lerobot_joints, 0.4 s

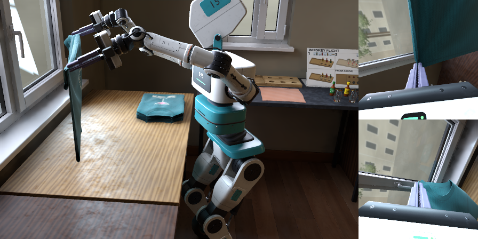R joints 104 45 -62 85 -144 90 -49, 665 -401 1298, 83 -42 -36, -39 3 -92, 4. L joints 131 32 -111 69 81 -47 -48, 747 214 1298, 92 -8 -38, -37 5 -93, 3. Torso joints 318. Base. Camera 848 1536 1651, -33 -86 -39, -94 35 2
{"right_j1.pos": 103.9, "right_j2.pos": 45.1, "right_j3.pos": -62.5, "right_j4.pos": 85.5, "right_j5.pos": -143.9, "right_j6.pos": 90.1, "right_j7.pos": -49.2, "right_grip.pos": 3, "left_j1.pos": 130.6, "left_j2.pos": 31.6, "left_j3.pos": -111.0, "left_j4.pos": 69.4, "left_j5.pos": 81.0, "left_j6.pos": -46.6, "left_j7.pos": -48.3, "left_grip.pos": 3, "t1.pos": 317.8, "forward.pos": 0.0, "left.pos": 0.0, "turn_left.pos": 0.0}

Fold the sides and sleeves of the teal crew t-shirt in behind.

{"right_j1.pos": 103.9, "right_j2.pos": 38.6, "right_j3.pos": -63.3, "right_j4.pos": 81.1, "right_j5.pos": -144.4, "right_j6.pos": 87.5, "right_j7.pos": -48.9, "right_grip.pos": 2, "left_j1.pos": 134.1, "left_j2.pos": 37.8, "left_j3.pos": -114.1, "left_j4.pos": 74.8, "left_j5.pos": 78.8, "left_j6.pos": -48.4, "left_j7.pos": -46.0, "left_grip.pos": 2, "t1.pos": 318.6, "forward.pos": 0.0, "left.pos": 0.0, "turn_left.pos": -4.3}
